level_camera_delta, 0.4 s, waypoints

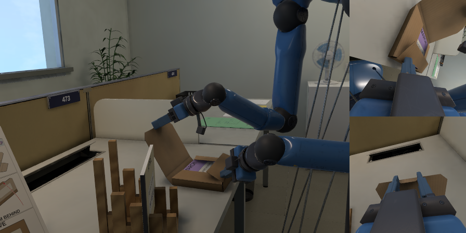R -62 250 1129, -82 46 34, 39 0 92, 48. L 141 378 954, -38 56 73, 3 -79 62, 0. Base. Camera 1176, -1 20 98, 100 4 0

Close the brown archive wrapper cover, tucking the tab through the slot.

R446548522485499465482 L501504500499500499500 B500500500
